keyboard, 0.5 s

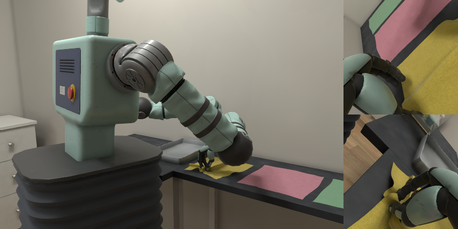R 123 416 1130, 0 100 0, -74 0 67, 0, tips 16 39 102, 18 50 104, 4 34 103. L 226 389 1241, 1 100 0, -79 1 61, 50, tips 13 -8 104, 17 -71 106, 4 -71 105. Base. Camera 429, 0 18 98, 100 2 0

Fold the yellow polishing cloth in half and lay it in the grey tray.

L> a1 s2
